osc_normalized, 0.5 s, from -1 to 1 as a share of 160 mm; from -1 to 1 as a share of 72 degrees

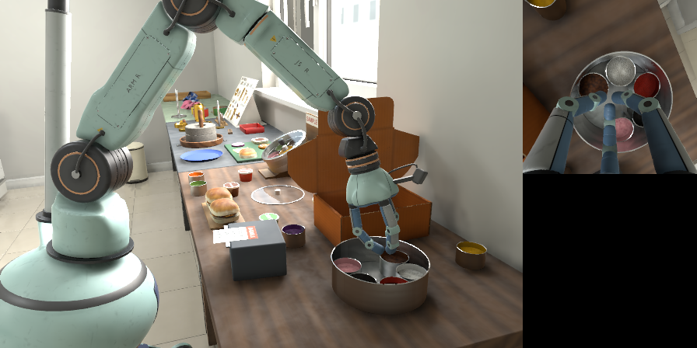R 405 -354 76, 11 -30 -95, -97 -24 -3, 10, tips 0 -14 147, 10 6 146, -11 6 147. Base. Camera -127 -826 444, 47 83 -30, 86 -51 -5

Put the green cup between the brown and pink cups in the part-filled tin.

[-0.166, 0.458, 0.347, 0.112, -0.018, 0.098, 0.85, 0.000, 0.000, 0.000, 0.000, 0.000, 0.000, 0.000, 0.000, 0.000, 0.000, 0.000, 0.000]
